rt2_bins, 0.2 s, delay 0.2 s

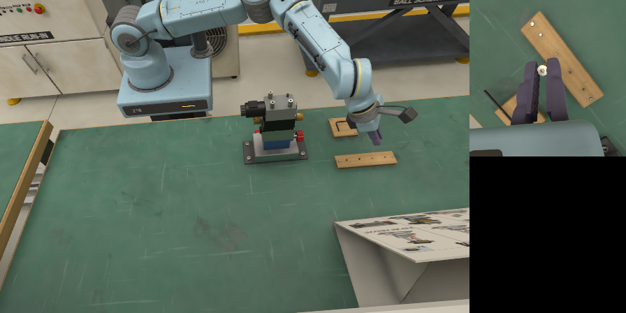R 472 643 83, 28 51 -82, 87 -48 0, 9. Base. Camera 873 287 654, -56 -1 -83, 6 100 -5

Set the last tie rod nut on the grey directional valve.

0 121 103 153 127 129 143 255 128 128 128
